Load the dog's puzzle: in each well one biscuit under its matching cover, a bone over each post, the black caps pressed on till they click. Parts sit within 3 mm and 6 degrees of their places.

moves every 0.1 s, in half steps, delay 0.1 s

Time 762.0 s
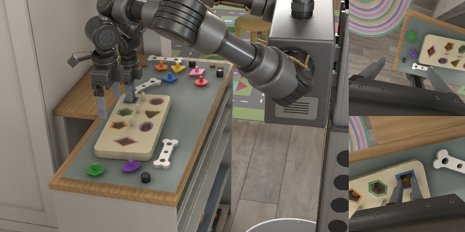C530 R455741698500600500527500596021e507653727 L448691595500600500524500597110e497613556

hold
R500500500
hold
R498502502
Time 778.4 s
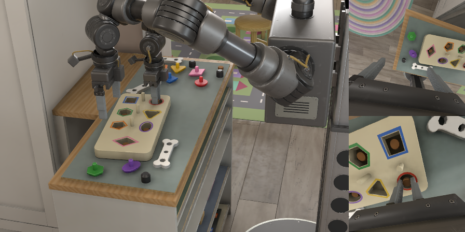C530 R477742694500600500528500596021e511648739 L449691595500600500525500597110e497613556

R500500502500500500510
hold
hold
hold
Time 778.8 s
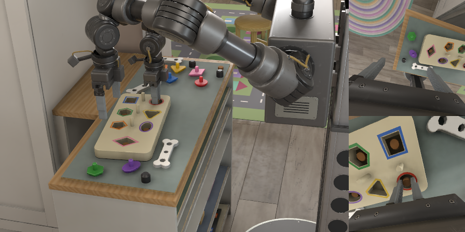C530 R477742694500600500528500596028e511648739 L449691595500600500524500597110e497613556

hold
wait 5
R502482500
R505466505
R531464536
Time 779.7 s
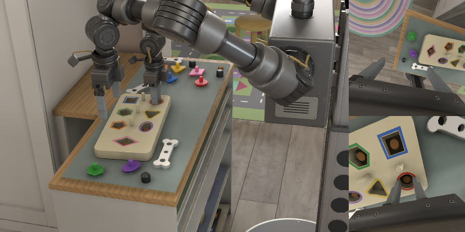C530 R477741694500600500528500596031e511648739 L448691595500600500524500597110e497613556

R561478571
R580490595
R586496600e562486605
R586498600
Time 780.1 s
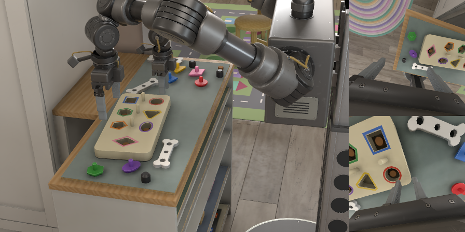C530 R486736704500600500528500596031e518644752 L448691595500600500524500597110e497613556

R585498596
R585500596
R585502598
R585504598
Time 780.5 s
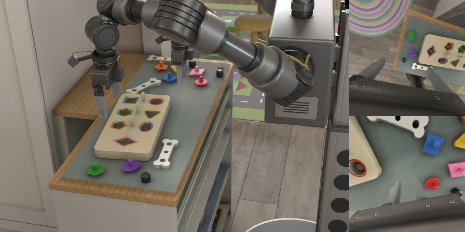C530 R503736723500600500528500596031e532643772 L448691595500600500524500597110e497613556

R585504598e602508580
R583504596
R583506596
R585508596
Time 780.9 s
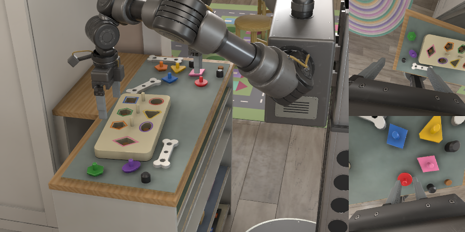C530 R519736742500600500528500596031e552645788 L448691595500600500525500597110e497613556

R585512596
R582514594
R577518588e622544534
R550514559e582528519
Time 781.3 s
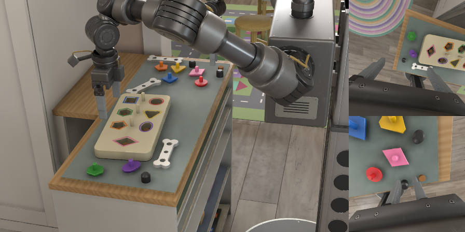C530 R535739761500600500528500596031e577653801 L449691595500600500525500597110e497613556

R522506526
hold
hold
hold
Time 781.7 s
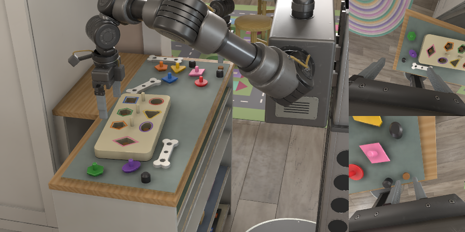C530 R541740768500600500528500596031e588656803 L449690595500600500524500597110e497613556

hold
R500524500
R498546498
R498550498
